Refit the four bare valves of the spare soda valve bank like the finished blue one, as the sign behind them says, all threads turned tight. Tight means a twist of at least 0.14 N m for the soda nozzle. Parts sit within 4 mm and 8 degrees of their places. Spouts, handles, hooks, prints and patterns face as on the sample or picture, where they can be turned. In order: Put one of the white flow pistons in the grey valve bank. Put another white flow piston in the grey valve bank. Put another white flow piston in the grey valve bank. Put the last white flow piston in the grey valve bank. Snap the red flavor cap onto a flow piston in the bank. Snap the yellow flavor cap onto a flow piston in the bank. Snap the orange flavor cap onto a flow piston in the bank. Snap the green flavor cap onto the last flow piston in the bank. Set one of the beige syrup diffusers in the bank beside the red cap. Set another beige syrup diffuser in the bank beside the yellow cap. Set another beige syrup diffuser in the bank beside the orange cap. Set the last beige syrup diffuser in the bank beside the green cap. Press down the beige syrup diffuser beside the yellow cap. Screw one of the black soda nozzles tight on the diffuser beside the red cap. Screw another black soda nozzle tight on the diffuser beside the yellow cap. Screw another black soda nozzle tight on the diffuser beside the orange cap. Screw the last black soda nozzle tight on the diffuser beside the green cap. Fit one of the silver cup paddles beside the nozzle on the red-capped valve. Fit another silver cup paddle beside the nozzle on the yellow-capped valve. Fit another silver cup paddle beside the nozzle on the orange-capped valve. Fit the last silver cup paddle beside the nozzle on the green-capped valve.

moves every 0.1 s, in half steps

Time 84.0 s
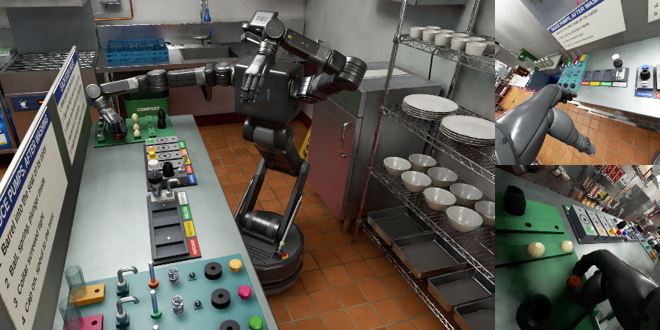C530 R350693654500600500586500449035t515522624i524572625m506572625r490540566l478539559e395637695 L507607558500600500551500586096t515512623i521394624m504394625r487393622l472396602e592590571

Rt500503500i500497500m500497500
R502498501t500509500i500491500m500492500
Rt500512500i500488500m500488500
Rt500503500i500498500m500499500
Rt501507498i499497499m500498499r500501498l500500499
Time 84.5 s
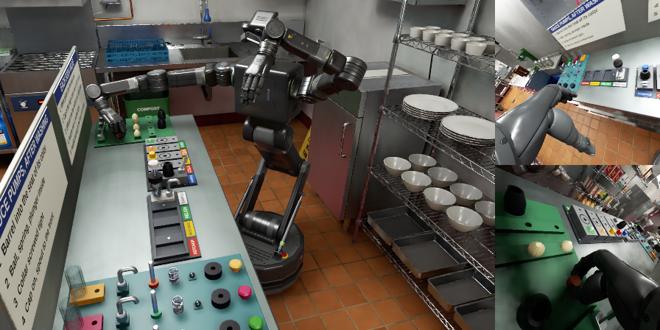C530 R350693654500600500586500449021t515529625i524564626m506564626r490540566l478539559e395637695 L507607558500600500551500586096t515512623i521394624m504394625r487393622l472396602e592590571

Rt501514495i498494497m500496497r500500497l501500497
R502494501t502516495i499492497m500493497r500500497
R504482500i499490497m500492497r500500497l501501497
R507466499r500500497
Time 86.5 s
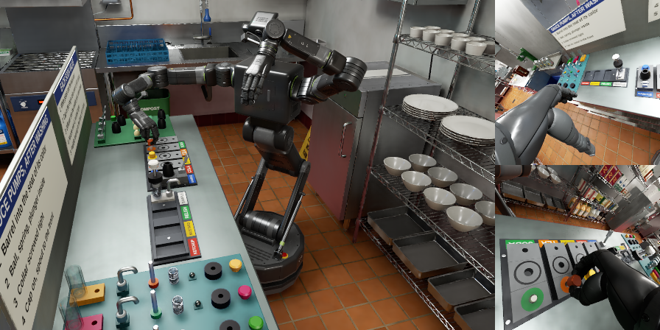C530 R398680614500600500586500450018t515531624i524564625m505564625r490543556l478542551e394634698 L507607558500600500551500586096t515512623i521394624m504394625r487393622l472396602e592590571

hold
hold
R502502501
R502508501
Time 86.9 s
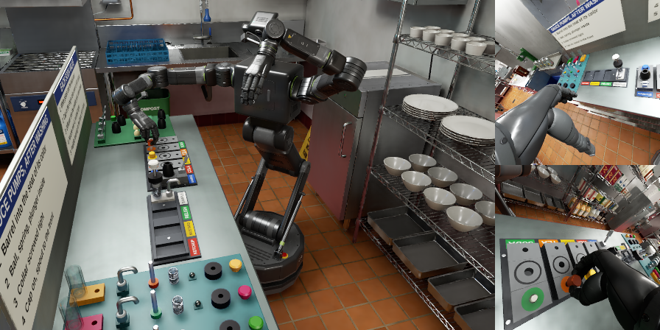C530 R398680615500600500586500450018t515531624i524564625m505564625r490543556l478542551e394634697 L507607558500600500551500586096t515512623i521394624m504394625r487393622l472396602e592590571

R502514501
R502516501
R501516503
R501514503
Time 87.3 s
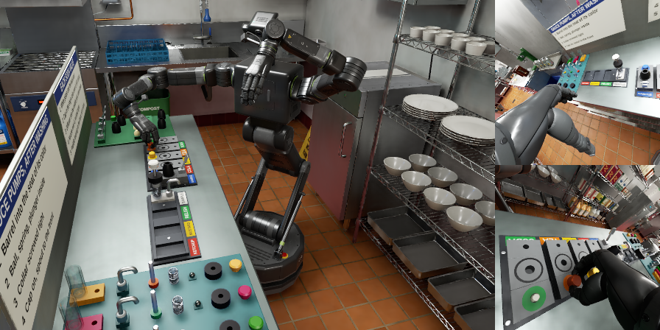C530 R398684615500600500586500450018t515531624i524564625m505564625r490543556l478542551e394635697 L507607558500600500551500586096t515512623i521394624m504394625r487393622l472396602e592591571

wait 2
R502500501
hold
Rt501511497i499494499m500495499
Rt500504499i500498499m500498499
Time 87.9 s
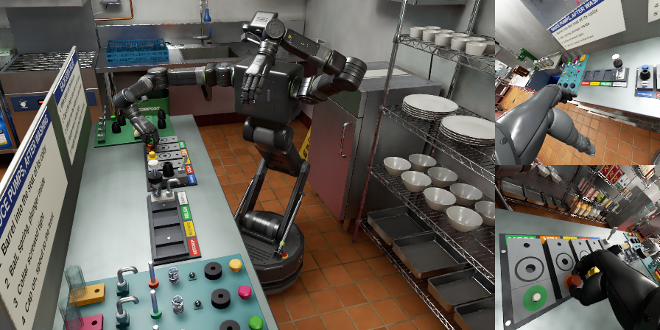C530 R397685615500600500586500450019t514531624i524565625m505564625r490543556l478542551e394636697 L507607558500600500551500586096t515512623i521394624m504394625r487393622l472396602e592591571

Rt500499500i500501500m500501500
Rt500499500i500501500m500501500
Rt500498500i500502500m500502500
Rt500498500i500502500m500502500
hold
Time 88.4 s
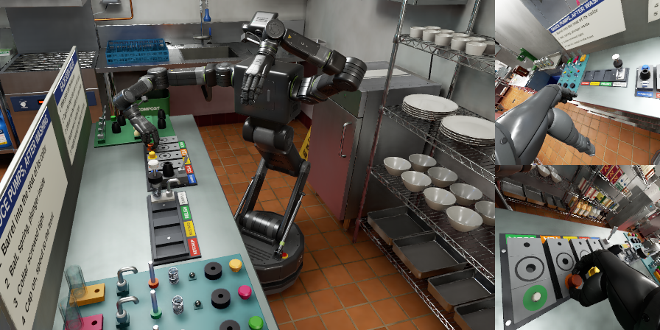C530 R397685615500600500586500450022t514529624i524567625m505566625r490543556l478542551e394636697 L507607558500600500551500586096t515512623i521394624m504394625r487393622l472396602e592591571

Rt500498500m500501500r500498504l500499502
R504494502m500501500r500499503l501497503
R504478502t501498500m501501500r500498507l501498505
R505462498r500500504
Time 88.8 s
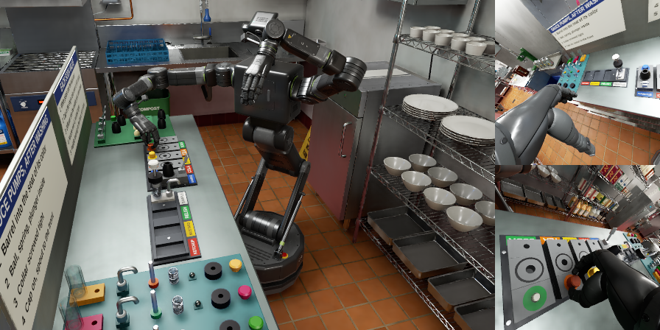C530 R398683615500600500586500449027t515526624i524568625m506568625r490541561l479539556e394635698 L507607558500600500551500586096t515512623i521394624m504394625r487393622l472396602e592591571

R523466484r500500504l500500502
R538486474i500501500r500500502l500500502
R530512477r500500502
R512528492l500500502e501504494
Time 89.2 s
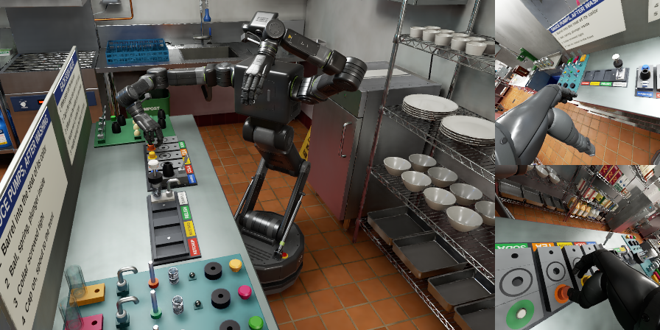C530 R403681610500600500586500449029t516524624i524568625m506568625r490541564l478539558e394635695 L507607558500600500551500586096t515512623i521394624m504394625r487393622l472396602e592590571

R504534500r500499501
R501540503t499502501r500499501
Rr500499501
R499540502
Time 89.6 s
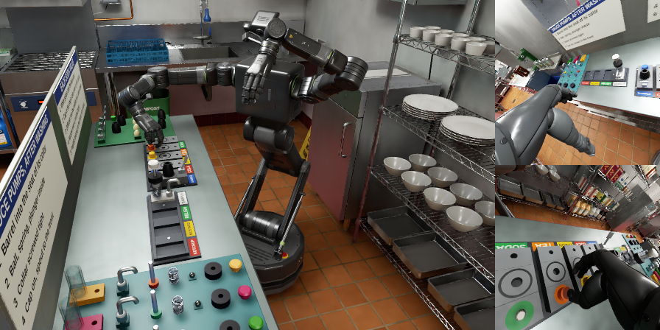C530 R403681610498600500586502449030t515523624i524569625m506568625r490540566l478539559e394634694 L508606559500600500551500586096t515512623i521394624m504394625r487393622l472396602e592590571

Rt499504501
hold
R498536504t499505500
R498516504t498505500
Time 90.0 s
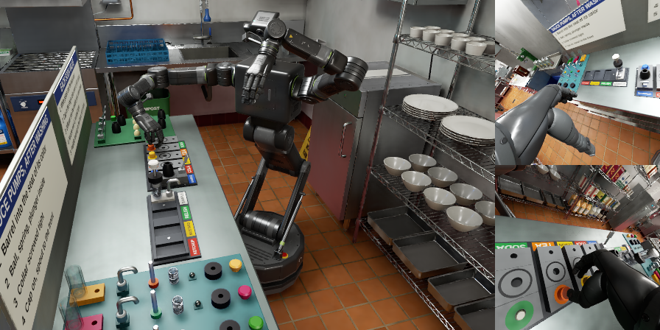C530 R403681610497600500586503449030t515523625i524569625m506568625r490540566l478539559e394634694 L508607559500600500551500586096t515512623i521394624m504394625r487393622l472396602e592590571

R498494504501502494500t498506500
R496476505498512495500
R492460512497526497500t500499500i500502500m500503500
R481458533498544499500t501494500i500503500m500504500
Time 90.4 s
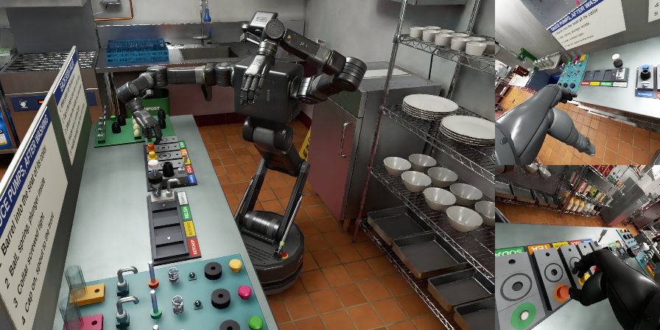C530 R401676612500600501579501439028t514527625i524570625m507570625r490540566l478539559e394633698 L507607558501600500551500586096t515512623i521394624m504394625r487393622l472396602e592590571

R464462554498556499500i500503500
R447470573498562499500
R439476582500562500500
R434482586500564500500
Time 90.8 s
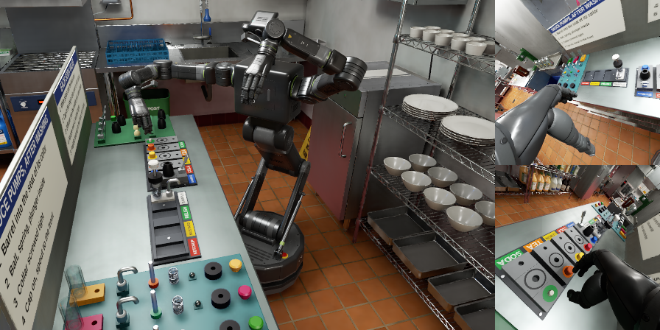C530 R390670627500600500545500410035t515522625i524572625m507572625r490540566l478539559e397630718 L507606558500600500551500586096t515512623i521394624m504394625r487393622l472396602e592590571

R433484588500564500500
R433486588500564500500
R433488588500562500500
R433490588502562501500
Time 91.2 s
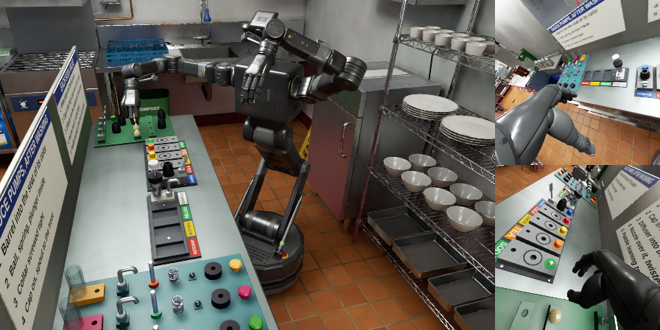C530 R375668646500600500500500400035t515522625i524572625m507572625r490540566l478539559e405628738 L507606558500600500551500586096t515512623i521394624m504394625r487393622l472396602e592590571

R433492588502562501500e537498563
R433494588502564501500
R433494588500564500500
R434496586502562501500
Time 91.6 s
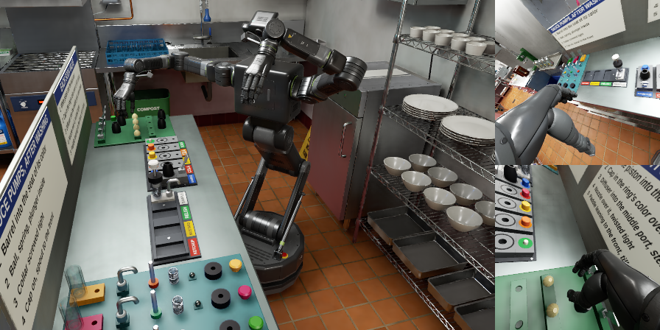C530 R361667665501600500455500411035t515522625i524572625m506572625r490540566l478539559e413627749 L507606558500600500551500586096t515512623i521394624m504394625r487393622l472396602e592590571

R432496587502562501500
R432496586502562501500
R432498587502564501500e518500519
R434500586501564503500
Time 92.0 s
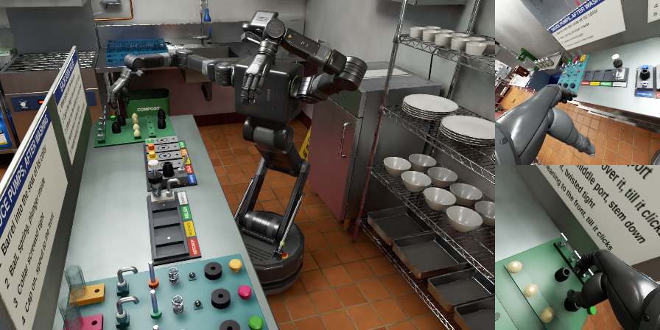C530 R346667684500600500420500440035t515522625i524572625m506572625r490540566l478539559e418626755 L507606558500600500551500586096t515512623i521394624m504394625r487393622l472396602e592590571

R432500586501564503500
R432504587502564501500
R434506586500562500500
R438516579500560500500
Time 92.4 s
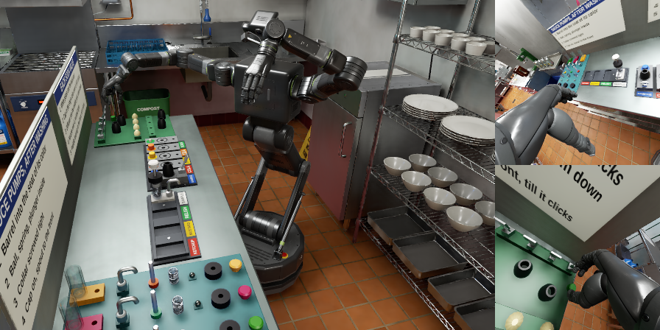C530 R333668700500600499403500476035t515522625i524572625m506572625r490540566l478539559e419625756 L507606558500600500551500586096t515512623i521394624m504394625r487393622l472396602e592590571

R447532568502552501500
R467558540502532501500
R488576512
R501570498
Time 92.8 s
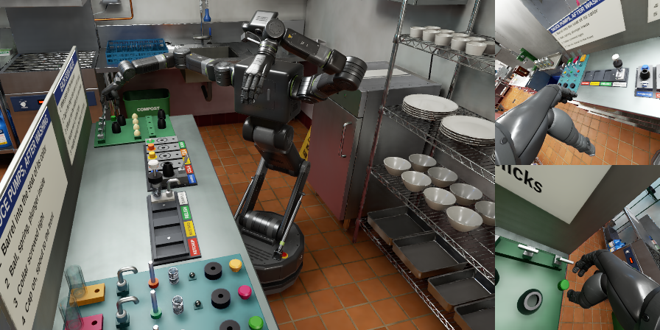C530 R326681710500600499400500501035t515522625i524572625m506572625r490540566l478539559e416625753 L507606558500600500551500586096t515512623i521394624m504394625r487393622l472396602e592590571

R503552497
R503526497
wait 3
R501498498
R501500498
